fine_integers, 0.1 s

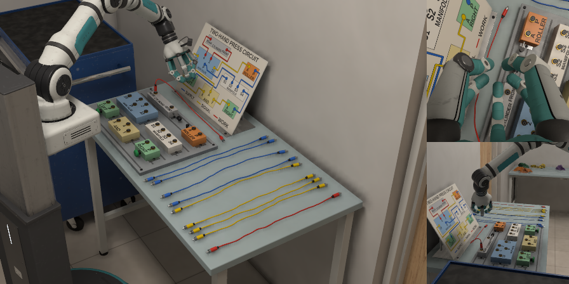R 699 79 192, 2 -56 -83, -66 62 -43, 29, tips 0 -23 147, 21 -7 147, 13 18 147, -13 18 147, -21 -7 147. Base. Camera -770 -1561 1346, 58 59 -55, 71 -70 0
69889,7921,19229,10034,-26556,8203,2875,0,-2260,14674,2123,-660,14674,1305,1789,14695,-1300,1822,14679,-2133,-667,14680,0,0,0

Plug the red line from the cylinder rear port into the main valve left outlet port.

69974,2103,16551,11017,-24690,8285,2879,0,-2276,14680,2155,-664,14687,1348,1815,14723,-1349,1776,14699,-2183,-667,14708,6,10,-2
